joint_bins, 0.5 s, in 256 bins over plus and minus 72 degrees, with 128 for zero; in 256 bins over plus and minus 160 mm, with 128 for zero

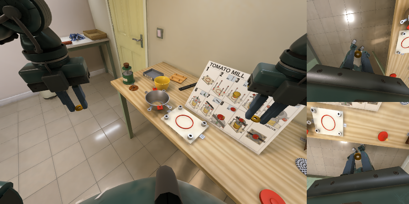R joints 122 62 -96 125 -65 99 -91, 331 -234 320, 0 1 -100, -42 -91 -1, 21. L joints 121 62 -95 125 -65 100 -91, 332 234 319, -1 0 -100, 42 -91 0, 21. Torso joints 491. Base. Head 5 42. Camera 111 6 546, 74 6 -67, 9 -100 0

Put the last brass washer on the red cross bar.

128 129 128 129 128 128 128 43 128 127 128 129 129 128 129 44 128 122 120 126 128 128
